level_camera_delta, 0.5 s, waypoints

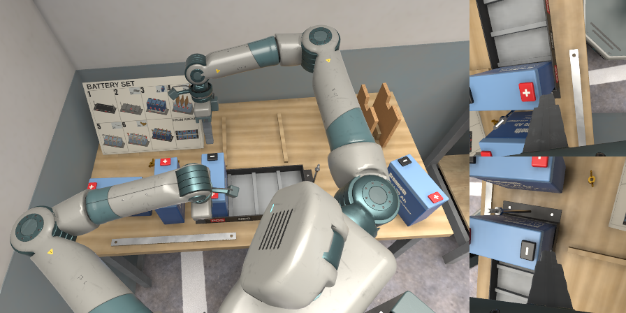R -136 863 637, 2 97 -25, -5 25 97, 0. L -131 863 402, -2 97 25, 5 25 -97, 0. Base. Camera 1072, -5 84 55, 100 6 0

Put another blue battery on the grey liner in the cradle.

R360500491502497500500 L368499493498498500501 B500500500
